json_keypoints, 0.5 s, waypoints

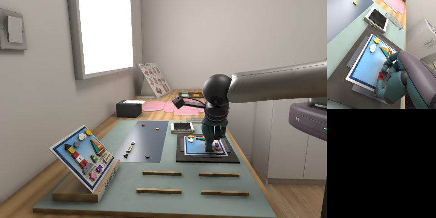R 457 -37 843, 0 -3 -100, -31 -95 3, 11, tips 18 28 106, 18 65 108, 7 43 68, -9 41 60, -22 40 55. Base. Camera 703 597 1123, -16 -96 -22, -99 17 -2
{"arm": {"points": [456.9, -33.8, 963.3, 461.4, -22.6, 843.0, 451.8, -51.8, 843.8], "thumb": [17.8, 28.4, 106.0], "index": [17.7, 64.9, 107.9], "middle": [6.7, 43.4, 68.0], "ring": [-9.5, 41.0, 60.2], "little": [-21.5, 40.2, 54.6]}, "base": [0.0, 0.0, 0.000]}

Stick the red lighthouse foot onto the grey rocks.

{"arm": {"points": [455.9, -33.7, 962.9, 461.1, -20.8, 842.5, 450.3, -53.5, 843.4], "thumb": [17.7, 26.4, 106.1], "index": [17.6, 66.4, 107.9], "middle": [6.7, 43.4, 71.0], "ring": [-9.5, 40.9, 62.9], "little": [-21.7, 40.2, 56.8]}, "base": [-0.2, -0.2, 0.000]}
